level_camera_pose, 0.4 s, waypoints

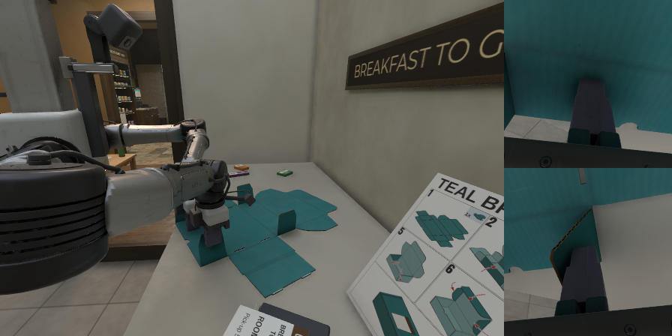R -104 347 501, -1 100 3, 53 3 -85, 0. L -194 394 643, 0 100 0, 53 0 -85, 0. Base. Camera 408, 0 30 95, 100 2 0
R474587375499600503553503415000 L452598411500600500553500415000 B500500500

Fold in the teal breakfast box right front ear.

R469595382500600500553500415000 L452601411
